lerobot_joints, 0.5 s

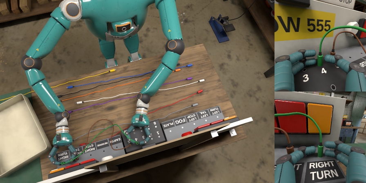R joints 70 69 -69 73 -42 -37 -141, 760 -457 60, 99 -15 0, -15 -98 10, 19, tips 0 -19 130, 12 18 131, -12 17 131. L joints 105 21 -105 58 -22 -41 -139, 768 -98 64, 91 -41 -6, -42 -91 -3, 19, tips 0 19 129, 12 -18 131, -12 -17 130. Torso joints 418. Base. Camera 879 -145 1110, -33 11 -94, 29 96 1
{"right_j1.pos": 69.5, "right_j2.pos": 69.4, "right_j3.pos": -68.8, "right_j4.pos": 73.1, "right_j5.pos": -42.1, "right_j6.pos": -37.4, "right_j7.pos": -141.2, "right_grip.pos": 15, "right_thumb_x.pos": 0.0, "right_thumb_y.pos": -19.0, "right_thumb_z.pos": 130.0, "right_index_x.pos": 11.5, "right_index_y.pos": 17.7, "right_index_z.pos": 130.8, "right_middle_x.pos": -11.5, "right_middle_y.pos": 17.4, "right_middle_z.pos": 130.9, "left_j1.pos": 104.9, "left_j2.pos": 20.8, "left_j3.pos": -104.5, "left_j4.pos": 58.2, "left_j5.pos": -21.9, "left_j6.pos": -41.1, "left_j7.pos": -138.6, "left_grip.pos": 15, "left_thumb_x.pos": 0.0, "left_thumb_y.pos": 18.6, "left_thumb_z.pos": 129.5, "left_index_x.pos": 11.5, "left_index_y.pos": -17.7, "left_index_z.pos": 130.7, "left_middle_x.pos": -11.5, "left_middle_y.pos": -17.3, "left_middle_z.pos": 130.3, "t1.pos": 418.2, "forward.pos": 0.0, "left.pos": 0.0, "turn_left.pos": 0.0}

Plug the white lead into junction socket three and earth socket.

{"right_j1.pos": 69.5, "right_j2.pos": 71.2, "right_j3.pos": -68.9, "right_j4.pos": 76.4, "right_j5.pos": -40.2, "right_j6.pos": -38.5, "right_j7.pos": -142.8, "right_grip.pos": 17, "right_thumb_x.pos": 0.0, "right_thumb_y.pos": -20.0, "right_thumb_z.pos": 130.0, "right_index_x.pos": 11.5, "right_index_y.pos": 18.2, "right_index_z.pos": 130.8, "right_middle_x.pos": -11.5, "right_middle_y.pos": 19.3, "right_middle_z.pos": 130.9, "left_j1.pos": 105.0, "left_j2.pos": 22.3, "left_j3.pos": -104.6, "left_j4.pos": 61.7, "left_j5.pos": -21.5, "left_j6.pos": -43.0, "left_j7.pos": -139.4, "left_grip.pos": 18, "left_thumb_x.pos": 0.0, "left_thumb_y.pos": 20.5, "left_thumb_z.pos": 129.5, "left_index_x.pos": 11.5, "left_index_y.pos": -17.9, "left_index_z.pos": 130.8, "left_middle_x.pos": -11.5, "left_middle_y.pos": -19.0, "left_middle_z.pos": 130.3, "t1.pos": 418.3, "forward.pos": 0.0, "left.pos": 0.0, "turn_left.pos": 0.0}
